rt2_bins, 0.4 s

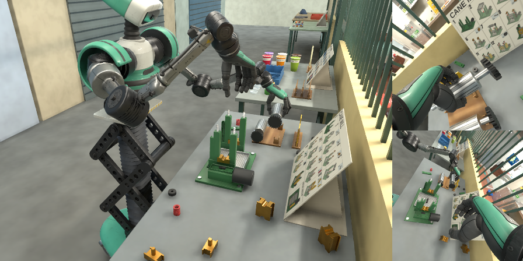R 506 -224 420, -1 0 -100, 34 94 0, 42, tips 15 18 124, 21 75 125, 4 76 126, -12 76 121, -28 78 109. L 601 253 170, 1 0 -100, -100 -1 -1, 43, tips 16 -19 124, 21 -77 125, 4 -77 125, -13 -77 121, -28 -74 109. Base. Camera 708 -1060 706, -32 84 -44, 93 36 -1

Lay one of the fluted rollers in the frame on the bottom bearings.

0 128 128 128 128 128 128 143 128 128 128 128 128 128 128 128 128 128 128 128 128 128 128 110 79 172 128 128 128 181 127 128 129 128 128 128 128 128 128 128 128 128 129 129 128 128 128 128
